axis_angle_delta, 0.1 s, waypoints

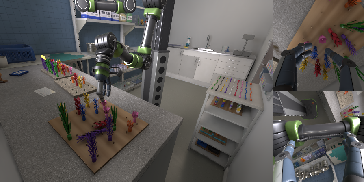R 258 -221 1550, 0 0 -100, 100 0 0, 126, tips 0 -75 146, 12 74 147, -12 74 147. L 464 496 1032, 0 0 -100, 49 87 0, 33, tips 0 26 145, 12 -24 147, -12 -25 147. Base. Camera 558 1020 1324, -40 -80 -45, -91 41 6

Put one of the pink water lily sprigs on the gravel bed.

right position: 0.0 0.0 0.0
left position: -0.4 2.2 -2.8; rotation: -0.46 -0.11 0.88 0.6; gripper: 3.3; thumb: 0.0 0.0 0.0; index: 0.0 -0.1 0.0; middle: 0.0 0.0 0.0
base: 0.0 0.0 -0.1
